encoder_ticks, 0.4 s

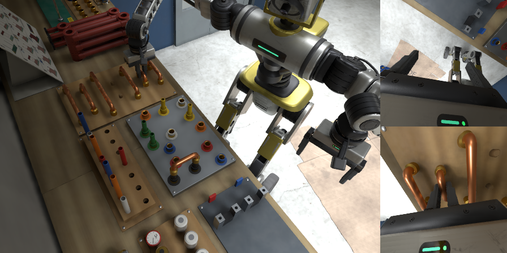R joints 79 101 -91 124 -95 79 -50, 281 -423 847, 0 0 -100, 96 -28 0, 14. L joints 110 75 -81 122 -69 111 -129, 320 310 1043, 0 0 -100, 0 -100 0, 110. Torso joints 351. Base. Camera 827 283 1682, -46 -37 -81, -66 75 4
2943,3197,1017,3462,967,2945,1482,14,3303,2904,1129,3435,1259,3313,581,110,351,0,0,2048

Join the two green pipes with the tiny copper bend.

2967,3198,1072,3471,1008,3014,1485,0,3302,2904,1129,3434,1259,3313,581,110,351,0,0,2048
